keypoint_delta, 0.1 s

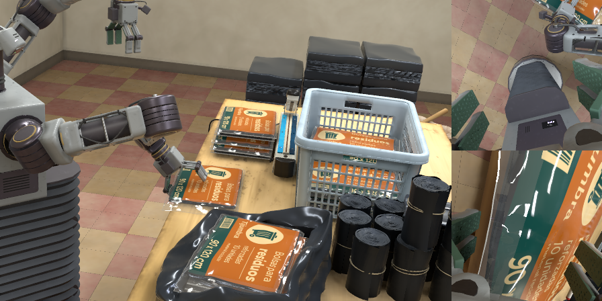R -40 922 1913, 68 73 -7, 73 -68 -8, 112. L -288 489 1997, 0 100 0, 60 0 -80, 112. Camera 1713, 3 38 93, 100 -8 0

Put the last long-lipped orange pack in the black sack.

R497504500 L500500500500500500500500500
